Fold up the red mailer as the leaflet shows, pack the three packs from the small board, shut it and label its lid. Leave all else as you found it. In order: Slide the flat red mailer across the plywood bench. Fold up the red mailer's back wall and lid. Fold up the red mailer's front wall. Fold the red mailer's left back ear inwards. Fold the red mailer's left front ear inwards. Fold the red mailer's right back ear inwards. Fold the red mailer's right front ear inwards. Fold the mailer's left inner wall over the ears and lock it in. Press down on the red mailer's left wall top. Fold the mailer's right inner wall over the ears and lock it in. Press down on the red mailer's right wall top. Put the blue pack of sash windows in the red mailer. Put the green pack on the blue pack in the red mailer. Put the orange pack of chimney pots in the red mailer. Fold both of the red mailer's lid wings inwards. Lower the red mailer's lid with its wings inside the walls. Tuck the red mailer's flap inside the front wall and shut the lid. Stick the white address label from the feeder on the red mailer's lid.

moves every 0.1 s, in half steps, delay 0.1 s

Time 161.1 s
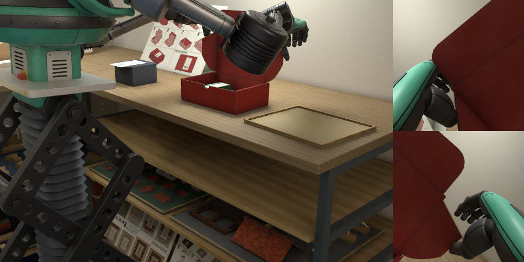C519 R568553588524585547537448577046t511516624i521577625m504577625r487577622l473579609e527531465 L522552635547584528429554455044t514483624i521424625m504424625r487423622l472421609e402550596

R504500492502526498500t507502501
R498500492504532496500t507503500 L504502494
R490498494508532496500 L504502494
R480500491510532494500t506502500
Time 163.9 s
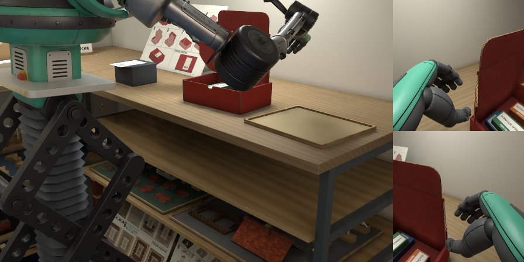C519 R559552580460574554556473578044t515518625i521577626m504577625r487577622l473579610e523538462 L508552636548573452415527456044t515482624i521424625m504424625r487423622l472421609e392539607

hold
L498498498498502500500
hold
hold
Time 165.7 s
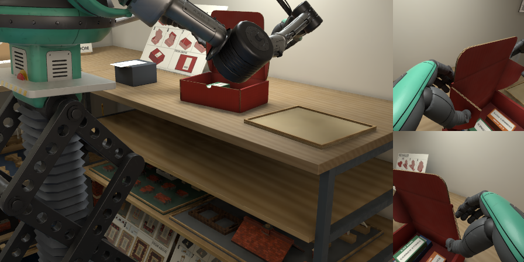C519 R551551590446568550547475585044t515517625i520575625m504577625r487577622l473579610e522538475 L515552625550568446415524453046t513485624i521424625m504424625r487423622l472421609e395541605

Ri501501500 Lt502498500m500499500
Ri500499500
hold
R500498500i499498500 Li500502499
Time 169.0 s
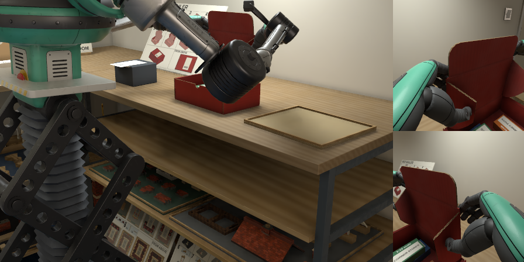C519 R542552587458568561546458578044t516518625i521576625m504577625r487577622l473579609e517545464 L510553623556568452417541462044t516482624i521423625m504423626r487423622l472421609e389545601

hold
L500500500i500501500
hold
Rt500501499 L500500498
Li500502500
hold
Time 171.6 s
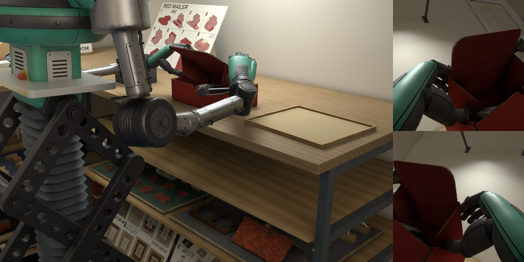C519 R526569573498543590508410543044t515517625i521576625m504577625r487577622l473579609e474567456 L495570611587544479455589500043t514482624i521423625m504423626r487423622l472421609e383565567

R494496496467480522500 L490496506486522537500t501501500
R494496496467480522500m500501500l500501500 L490496504484522539500t501501500m500499500r500499500l500499500
R494496496467480522500 L492496504484522537500
R494498496467480524500t500499500i500501500r500501500 L492498504484522537500t502501501i499504500
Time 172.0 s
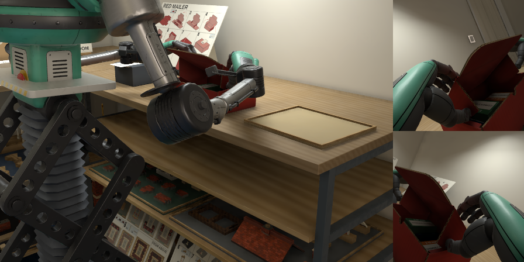C519 R524570572477561576514425564046t516516625i521577625m504577625r487578622l473580609e492561448 L492570612569561461434575500046t514484624i522423625m504423626r487423622l472420609e379560580

R496498496465480524500 L492498504486520539500
R494500496465482518500t499497500i500503500m500503500r500503500l500503500e568452503 L490500502490518538500t502502500i499501500m500498500r500497500l500497500e507458558
R489506489466490504500t499496500i500504500m500504500r500504500l500504500 L486506495504510534500t501504500i499499500m500496500r500496500l500496500
R483512485466500490500t500498500i500502500m500502500r500502500l500503500 L481514489518502531500t501502499i500500499m500498499r500498500l500498500
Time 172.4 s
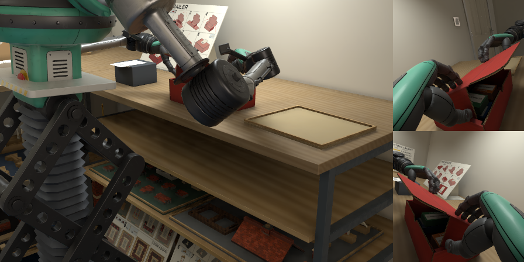C519 R522570571459573555514445583050t515514625i521579625m504580625r487580622l473582609e508551447 L489571612544573448416554505049t516486625i521423626m504421626r487421622l472418609e380552593

R479504485471514483500t500495500i500504500m500505500r500505500l500505500 L481514485523498525500t500504499i500495499m500495499r500495500l500496500
R481490485479526479500t500497500i500502500m500502500r500503500l500503500 L485514485521496521500t499502500i500496500m500498500r500498500l500498500
R485476489489534481500t500494500i500506500m500505500r500506500l500504500e495492472 L489514489515496521500t499505500i500493500m500496500r500495500l500495500
R488468493493538484500t500498500i500502500m500501500r500502500l500501500e471524483 L492512492511498519500t499502500i500496500m500499500r501498500l500498500
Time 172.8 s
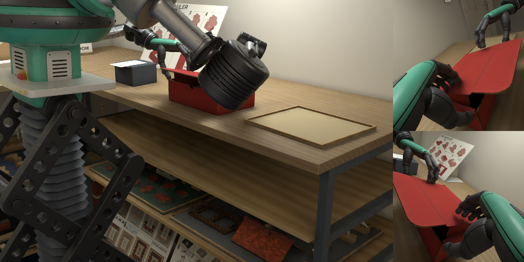C519 R519571567475586544519460590059t515510625i521583625m504585625r487584622l473587609e515542442 L485575609530587460408537511059t516490624i521418625m504414625r487415622l472414609e374546598

R490464496495542484500t500495500i500506500m500505500r500505500l500502500 L494510494509498516500t500504500i500495500m500497500r501495500l501499500
R494464494497542484500t500496500i500504500l500503499 L494510494507498516500t500503500l500498499
R498476496498528490500m500503500 L494508496
R502492498 L498504498502500504500
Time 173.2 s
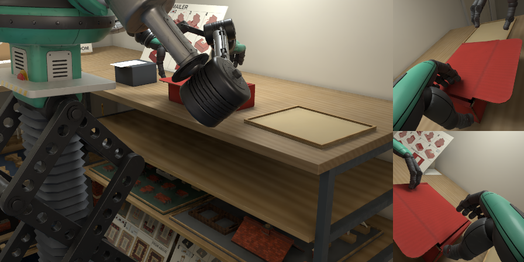C519 R517564566497589545539459583069t515505625i521589625m504589625r487590622l473590609e507549441 L484577609520592466404525511068t515494624i521413625m504409625r488409622l473411609e373543600

Ll500499500
R502500500500502500500l499503499 Lm501503500r500502500
Lr500502500
R500500500500500500500 Lm500503500r500503500
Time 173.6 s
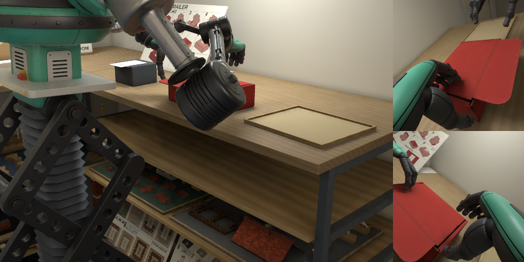C519 R518563566499589545541459582070t515504625i521590625m504590625r487590622l473589609e505550441 L483577608520592467404524511069t515495624i521412625m504410625r488409622l472409609e373543601

hold
Lm500503500
R494500506500502498500r500501500 Lr499504500
R465500528494518492500 Lm500503500
R435500553491536486500t500499500i500501500m500501500l500503499 Lm500503501
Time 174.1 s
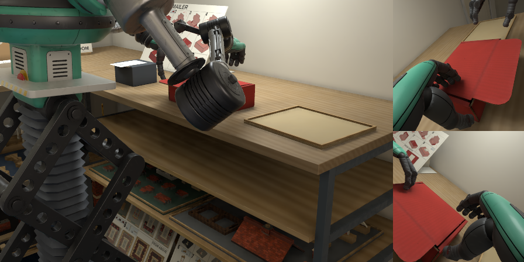C519 R518563566500589545541459581071t515504625i521590625m504590625r487590622l473590609e504551442 L484577608520592467404524511068t515495624i521412625m504411625r488410621l473409609e373543601

R419494568491546480500
R416494570491546478500e411548630 L498500504498500502500r500503500
R423502566495536482500e450518612 L498490510490494506500m499503500
R431512561499524486500e470502585 L501482518480488509500
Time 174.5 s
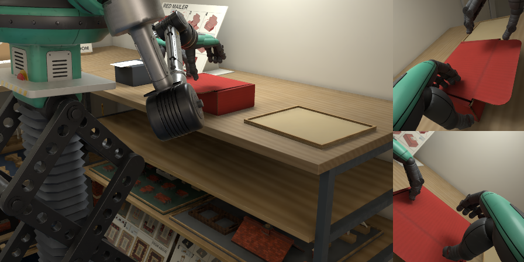C519 R504564578523591536558458570072t515503625i521590625m504590625r487591622l473593608e487564465 L483577609519592467404524511068t515495624i521412625m505412626r487412621l473409609e373543601

R443522551502510490500e471500557 L513478531471484513500m500500499
R454524542504502494500e474502535 L528478543467484514500m500499499
R469522528 L549488556467486516500m500498500r500499500
R479514519502500498500 L569498563469486517500r500498500
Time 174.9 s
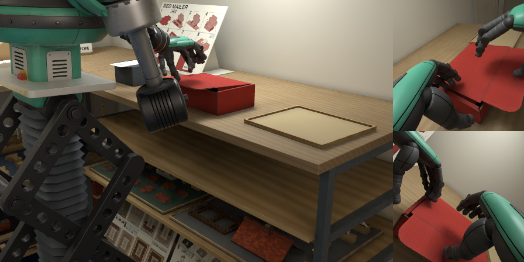C519 R492567589533588534562453563072t514503625i521590625m504590625r487591622l473593608e481565479 L485573614516586451401516497067t515495624i521412625m504414625r487414621l473409609e379542603

R483512513504500498500 L577504564469488515500
R485512511504500496500 L573506560471490513500
R486512509504500496500 L552524535480492509500
R488516507506500494500 L528546507490494506500
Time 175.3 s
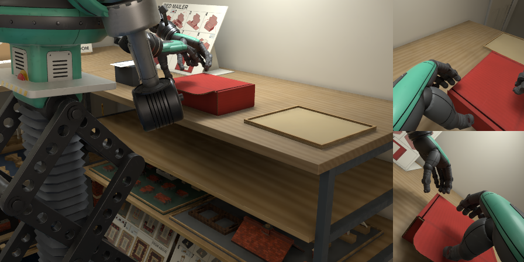C519 R488570592535587535561450562072t514504625i521590625m504590625r487591622l473593608e479565481 L500573627511574433401503487067t515495624i521412625m504412626r487412621l473409609e405538606

R492520504510500491500t502498499 L506554492
R496526504515500485500t504498499 L497544488
R502530506519500481500 L494528492
R510532506521500479500t505497500 L496510496
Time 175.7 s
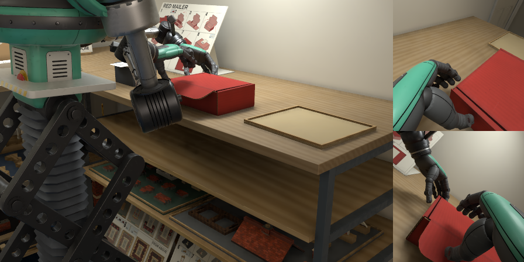C519 R486573594541581541557442558071t512505624i521590625m504591625r487591622l473593608e478565479 L503582626511571430401500484067t515495624i521412625m504412626r487412621l473409609e411538604

R510524504517500485500t504497501
R504512502t504497501
R492492496498500502500
R481472487490500509500t504497500r500501500
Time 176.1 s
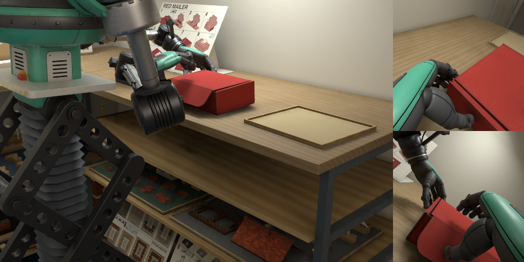C519 R487576595548572549551431551072t515504624i521590625m504591625r487591622l473593608e479566477 L503583625511571430401500484068t515495624i521411625m504412626r487412621l473409609e410539604

R473454485483500517500t503497500e485500511 L500500500
R471444489477500523500t501496500i500502500m500502500r500502500l500501499 Li501502501
R480442497473500527500t499493500i500507500m500507500r500507500l500505498e480492547
R490448504471500529500t497500500i500502500m500503500r500502500l500502499e501482564 Li501502500
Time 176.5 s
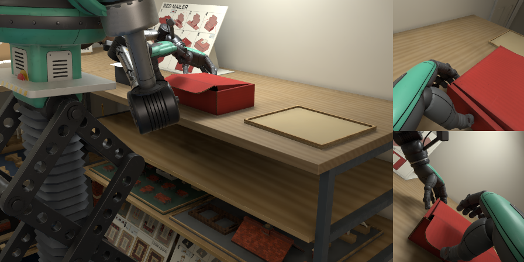C519 R482568592539583540558444559076t518500624i521591625m504591625r487592622l473593608e476566480 L503583626511571430401500484068t515495624i521411625m504412626r487412621l473409609e410539604

R502450508471500529500t497497500i500506500m500506500r500506500l499506497e524470575
R508456508471500529500t498493499i500506500m500509500r500508500l499508496e532462576
R506470506479500519500t499490498i500508499m500511500l499509496e524472551 Li500501500
R500486502492500508500t500493499i500506499r500507500
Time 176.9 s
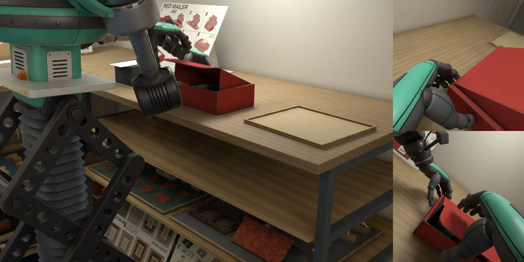C519 R480558592520596521567471568090t515494624i521599625m504599625r487600622l472599605e479560494 L503583626511571430401500484067t515495624i522413625m504412626r487412621l473409609e410539604

Ri500504499 Li499499500
hold
hold
hold
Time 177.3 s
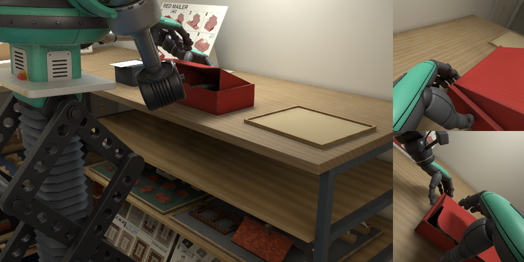C519 R480557592517597517568476569096t515487623i521604625m504606625r487607622l472603603e480559497 L503583625511571430401500484068t515495624i521412625m504412626r487412621l473409609e410539604

Ri500503499
hold
hold
hold
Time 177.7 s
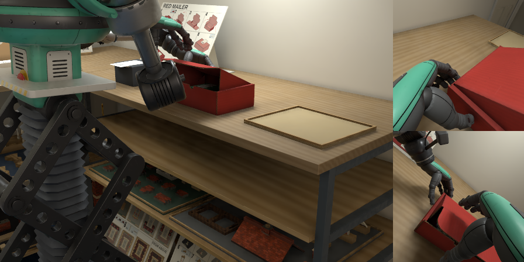C519 R480557592517597517568476569096t515487623i521605624m504606625r487607622l472603603e480559497 L503583626511571430401500484068t515495624i521412625m504412626r487412621l473409609e410539604

R511522511490500509500t500503501i500497501m500497500r500497500l500499500e519488511 L498500502
R525542521481500519500i500497501e539476522 L498500506
R533540526e545476518
R531530526498500502500e544482506
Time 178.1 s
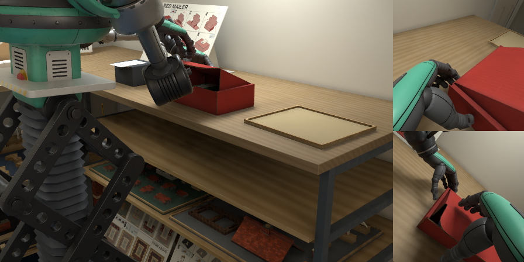C519 R483562595509599509570487570096t515490624i521603625m504604625r487604622l473599605e483556499 L502583626511571430401500484068t515495624i521412625m504412626r487412621l473409609e410538604

R525522519513500489500e541490488
R517518513521498479500e531500474 L498496500
R515516511523498479500e519506473
R521518515517500485500t500503501 Li501504500
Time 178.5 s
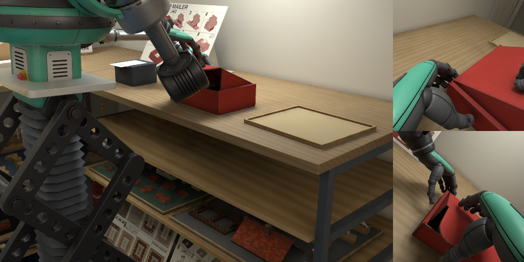C519 R488567599518597518567474569096t515488623i521603625m504604625r487604622l473599605e491554498 L502583627511571431401500484070t515495624i520408625m504412626r487412621l473409609e411538604

R533514526504500496500 L500500498
R540510532494500506500t500507502 Li502508501
R542512534489500511500t500506502i500498501r500499500l499502499 Li503511501
R539520528487502513500t500511504i500493502m500497501r500494500l499499501 Li503513501m501503499
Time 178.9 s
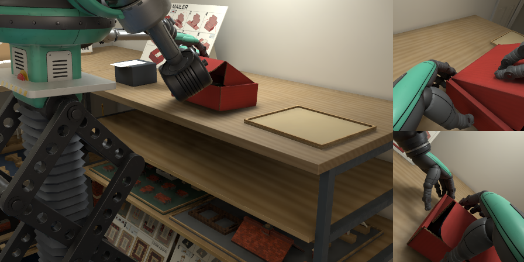C519 R494569604520596520567472569096t515484621i521606624m504605625r487604622l473599605e493553498 L503583627512571431401500483073t515495624i519404624m503410626r487412621l473409609e411538604

R525516517490502509500i500491503m500495501 Li503514501m501503499
R510512506494500506500i500491503m500495501r501500500 Li502513501
Rm500496500r500499500 Li501511501
Rt501505502 Lm500499501
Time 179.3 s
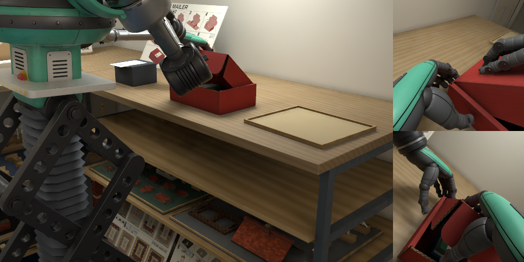C519 R498571608515597517568477570096t515490624i521603625m504603625r488601622l472598606e493551502 L503583627512571431401500483068t515495624i522412625m504413625r487412621l473409609e411538604

Ri500495501m500498500r499500500
Rr500499500
hold
Rt500502501i500498501m500500501r501500500 Li500506500
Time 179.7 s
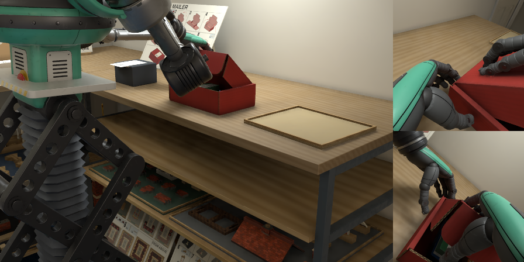C519 R498571608515597517568477570096t515490624i521601626m504601625r487600622l472598606e493551501 L503583627512571431401500484067t515495624i522415626m504411626r487412621l473409609e411538604

R502506500504500494500t500501500 Li500505500
R502506500515500485500t500499500i500499500m500501500 Li500504500
R500506498521498479500
R500506498523498477500t500502501i500502500e507512470 Li500503500
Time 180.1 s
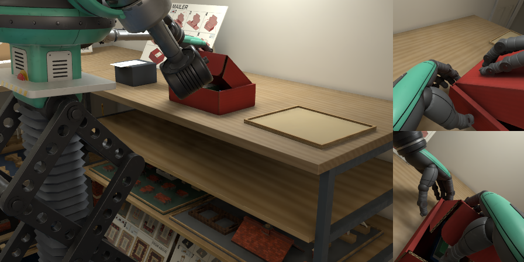C519 R499571608522595524566467568096t515488623i521598627m504602625r488600622l472598606e494552499 L503583627511571430401500484067t515495624i522415626m504411626r487412621l473409609e411538604

R498508496525498475500t500503501
R496510496525500475500t500506502i500502500m500499501 L498498500i500502499
R494508496517500483500t500503501i500504499m500501500r500504500l500505498 L493474514i500502499
L487440529500498500500i500501500
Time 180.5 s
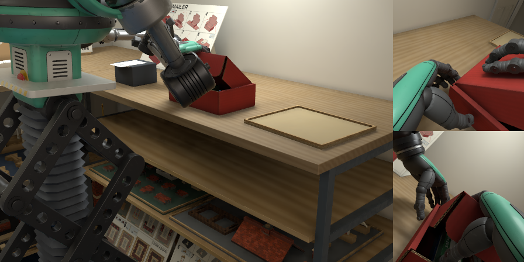C519 R499572608538584539558446561096t515490624i521600626m504602626r488600622l472598606e494555493 L502583627511571430401500484067t515495624i521414625m504411626r487412621l473409609e411538604

L475424521506504492500
R500502500 L462432492515512483500i500498500
Rl500503499 L454442464521518477500i500497500e416516504
L449450447523522475500
